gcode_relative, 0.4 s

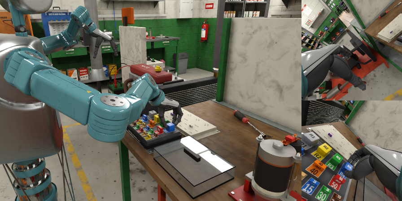R 538 -282 67, 10 0 -100, 100 0 10, 29, tips 15 25 124, 24 68 126, 7 69 125. L 443 187 288, 0 0 -100, -100 0 0, 96, tips 15 12 123, 21 -106 124, 4 -106 125. Base. Camera 72 -958 480, 45 82 -36, 87 -49 -2

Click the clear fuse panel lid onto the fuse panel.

T1 G91 G1 X-10.3 Y-37.5 Z35.8 A0.0 B0.0 C0.0 S35.9
T1 M100 (thumb) 0.0 -1.3 0.0
T1 M100 (index) -0.8 0.9 0.0
T1 M100 (middle) -1.0 1.1 0.0
